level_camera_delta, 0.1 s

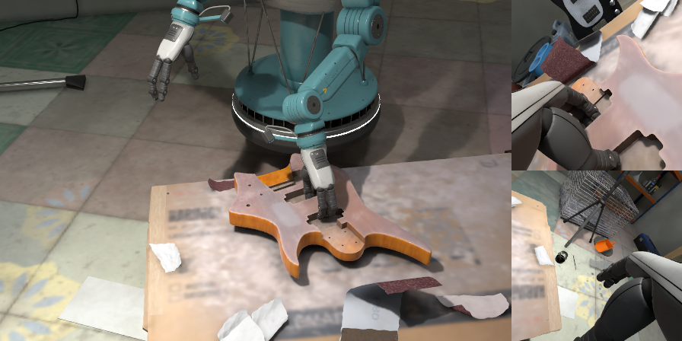R -198 699 1264, 0 100 0, -62 0 -78, 96, tips 15 -12 123, 21 106 124, 4 106 125. L 107 914 1088, -3 100 8, -44 -8 89, 43, tips 16 -20 124, 22 -78 125, 5 -78 125. Camera 1229, -2 60 80, 100 3 0

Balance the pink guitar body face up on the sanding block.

R500500501 L500500500500500501485t503463486i498526494m500516496
